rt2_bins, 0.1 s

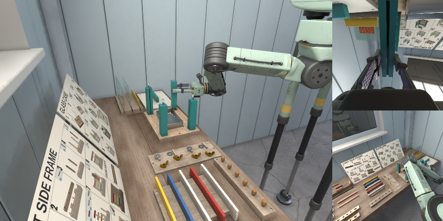R 601 -432 863, 96 -26 1, 26 97 0, 29. Base. Camera 1004 507 1252, -31 -84 -45, -94 35 -1

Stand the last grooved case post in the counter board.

0 128 128 128 128 128 128 155 128 128 128
